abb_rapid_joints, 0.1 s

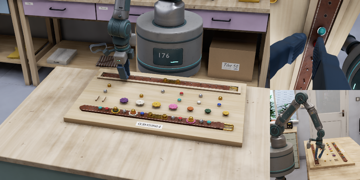R joints 25 38 123 -7 32 -100, 375 -178 54, -22 4 -97, -96 16 22, 17. Torso joints 264. Camera 1890 63 888, -85 -11 -51, -11 99 -3
MoveAbsJ [25.1,38.0,122.8,-6.8,31.9,-99.8], vmax, fine, tool0;
g_MoveTo 17.2;
Set_torso [264.2];

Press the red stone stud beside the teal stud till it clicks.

MoveAbsJ [25.1,38.4,123.3,-6.8,30.6,-99.6], vmax, fine, tool0;
Set_torso [262.9];
